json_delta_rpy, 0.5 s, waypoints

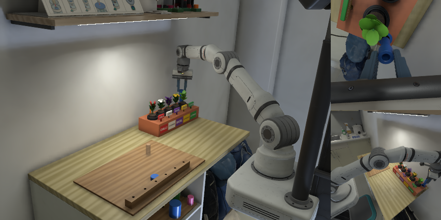R 720 -338 152, 5 -7 -100, 88 47 1, 26. Base. Camera -215 1119 665, 55 -76 -35, -80 -59 3

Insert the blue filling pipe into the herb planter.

{"arm": {"position": {"x": 1.1, "y": -0.4, "z": -13.6}, "rotation": {"roll": -0.3, "pitch": -0.4, "yaw": -0.5}, "grip": 0.20}}
